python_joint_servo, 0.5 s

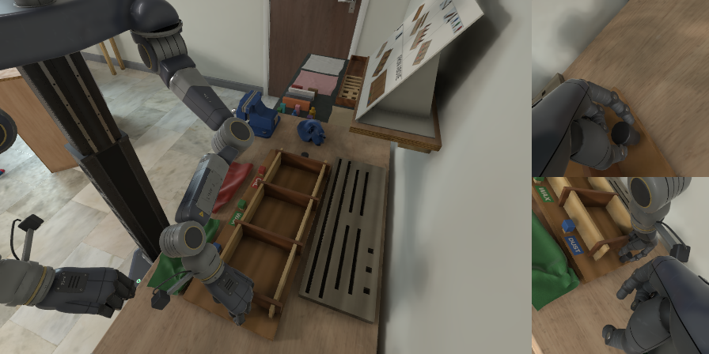R joints 88 78 -100 118 89 -49 -22, 393 -234 162, 4 4 -100, 67 74 5, 22, tips 15 21 124, 15 73 126, 6 43 74, -10 41 66, -22 39 59. L joints -9 59 -73 57 19 -74 76, 572 -88 53, 0 0 -100, -99 -12 0, 7, tips 3 -31 124, 28 -61 125, 7 -45 69, -9 -41 62, -22 -40 56. Torso joints 694. Base. Camera 738 -192 720, -41 54 -74, 79 62 1
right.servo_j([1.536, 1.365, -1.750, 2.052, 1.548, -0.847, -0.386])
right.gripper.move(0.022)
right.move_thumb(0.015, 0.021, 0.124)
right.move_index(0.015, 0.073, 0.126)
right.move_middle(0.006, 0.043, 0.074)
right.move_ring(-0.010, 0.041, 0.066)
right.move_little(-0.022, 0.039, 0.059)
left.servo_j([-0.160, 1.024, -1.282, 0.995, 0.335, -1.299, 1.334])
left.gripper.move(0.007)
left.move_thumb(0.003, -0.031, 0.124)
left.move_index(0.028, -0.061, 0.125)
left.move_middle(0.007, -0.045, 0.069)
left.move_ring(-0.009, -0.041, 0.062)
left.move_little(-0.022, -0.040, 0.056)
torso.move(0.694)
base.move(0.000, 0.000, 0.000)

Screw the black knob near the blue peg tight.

right.servo_j([1.537, 1.365, -1.750, 2.052, 1.549, -0.847, -0.388])
right.gripper.move(0.023)
right.move_index(0.015, 0.074, 0.126)
right.move_little(-0.021, 0.039, 0.059)
left.servo_j([-0.159, 1.024, -1.283, 0.995, 0.334, -1.298, 1.334])
left.gripper.move(0.012)
left.move_thumb(0.001, -0.027, 0.125)
left.move_index(0.030, -0.067, 0.125)
